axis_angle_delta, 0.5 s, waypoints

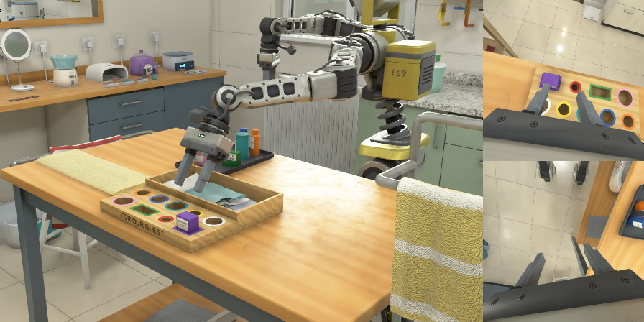R 429 25 183, 0 1 -100, -31 95 1, 75. L 121 847 118, 8 56 -82, 99 -14 0, 52. Base. Camera -644 1752 553, 54 -78 -31, -82 -57 1

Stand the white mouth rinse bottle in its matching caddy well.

right position: 0.0 0.0 0.0
left position: 5.7 -8.8 0.4; rotation: -0.13 0.11 -0.99 7.6
base: 0.0 0.0 0.0
